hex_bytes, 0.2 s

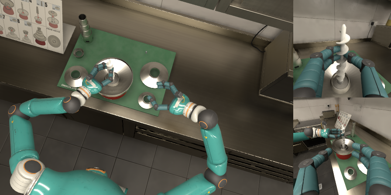R 108 916 341, -76 34 55, 59 0 81, 49, tips 0 -34 146, 12 33 146, -12 33 146. L -91 1009 484, 62 9 78, 79 -1 -62, 3, tips 0 10 145, 12 -10 146, -12 -10 146. Base. Camera 2090, 7 94 33, 100 -8 0

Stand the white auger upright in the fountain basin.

8008008008008008009B18008008008008008008008008007F97F8804800800800FFF800800800800800800800800800800800800
